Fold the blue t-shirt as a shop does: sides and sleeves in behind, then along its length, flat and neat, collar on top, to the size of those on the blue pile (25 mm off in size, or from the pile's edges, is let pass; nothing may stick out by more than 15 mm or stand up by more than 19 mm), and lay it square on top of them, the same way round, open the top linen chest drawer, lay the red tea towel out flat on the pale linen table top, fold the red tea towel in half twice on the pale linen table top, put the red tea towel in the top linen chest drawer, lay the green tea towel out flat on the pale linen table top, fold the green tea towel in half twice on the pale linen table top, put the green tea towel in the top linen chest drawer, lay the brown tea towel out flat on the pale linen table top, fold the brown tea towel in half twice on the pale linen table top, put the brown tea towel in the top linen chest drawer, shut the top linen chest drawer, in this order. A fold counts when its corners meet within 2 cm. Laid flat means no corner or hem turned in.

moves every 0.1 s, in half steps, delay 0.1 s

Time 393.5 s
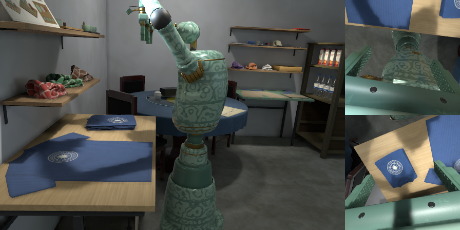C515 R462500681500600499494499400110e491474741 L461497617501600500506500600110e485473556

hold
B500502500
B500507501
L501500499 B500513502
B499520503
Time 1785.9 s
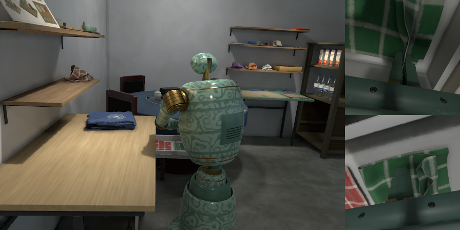C515 R533692746500600500600500504000e600612740 L549691695500600500600500504003e488623659

hold
hold
R510504498
R518508498
R523506499
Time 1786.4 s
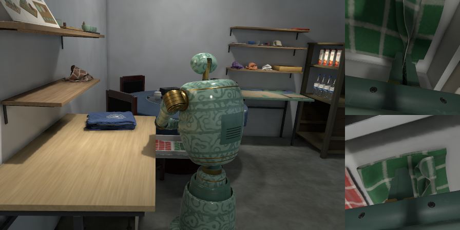C515 R534692746500600500600500504000e602612740 L548691695500600500600500504003e488623659

R520500502
R517496500
R516496498
R517494500
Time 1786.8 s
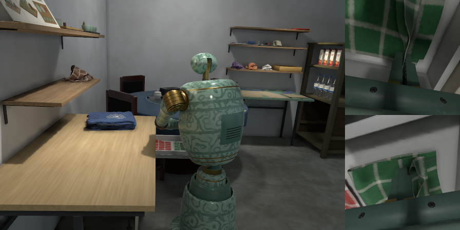C515 R538692747500600500600500504000e606612740 L548691695500600500600500504003e488623659

R516492501
R516490501
R517490500
R517492500
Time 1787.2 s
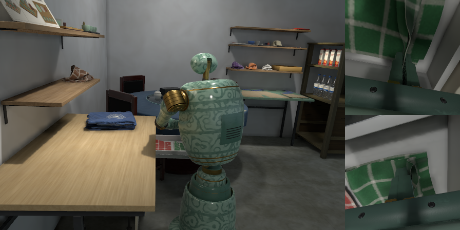C515 R542691747500600500600500504000e609610741 L548691695500600500600500504003e488623659

R518494501
R520494499
R520496499
R518498501
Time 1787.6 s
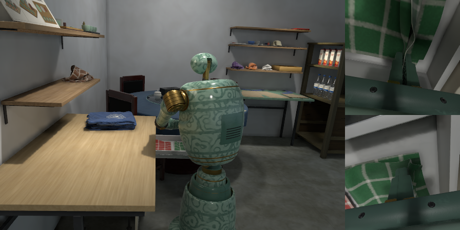C515 R546690747500600500600500504000e613609741 L548691695500600500600500504003e488623659

R517500500
R518504501
R520506499
R518510498
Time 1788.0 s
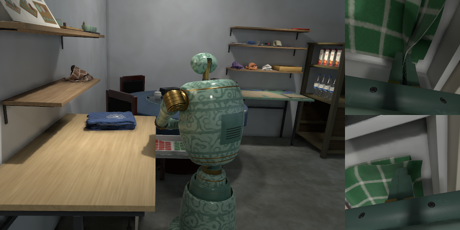C515 R549690747500600500600500504000e617609740 L548691695500600500600500504003e488623659

R517514500
R510516501
R504512501
R501506499
